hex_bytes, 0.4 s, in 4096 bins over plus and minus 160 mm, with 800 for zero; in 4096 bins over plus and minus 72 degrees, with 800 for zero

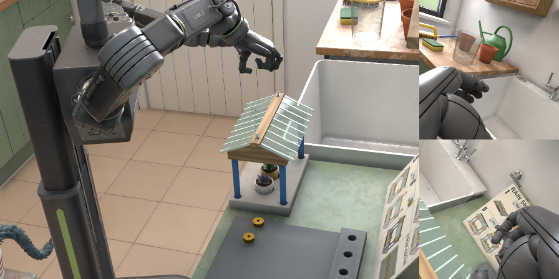R 62 664 1321, -1 100 2, 100 1 4, 23, tips 13 15 90, 13 64 91, 5 36 62, -8 34 55, -18 32 50. L 67 837 1844, 69 43 -58, -68 12 -72, 81, tips 13 10 103, 18 -89 104, 3 -90 105, -11 -90 102, -24 -88 86. Base. Camera 1043, -5 53 84, 100 8 0

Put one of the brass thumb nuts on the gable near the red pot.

54A6F7B537FD7E863BB71800800800800800800800800800800800800800800800800800800800800800000800800800800800800800800800800800800800800800800800800
